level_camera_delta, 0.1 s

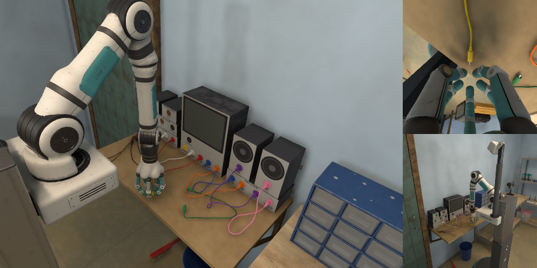R -153 792 759, 0 99 -14, 61 -11 -79, 28, tips 0 -22 147, 21 -7 146, 13 18 146, -13 18 146, -21 -7 146. Base. Camera 853, 4 55 83, 100 -7 0

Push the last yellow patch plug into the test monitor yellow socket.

R499504513500502500501t500500500i500500500m500500500r500500500l500500500 B500500500
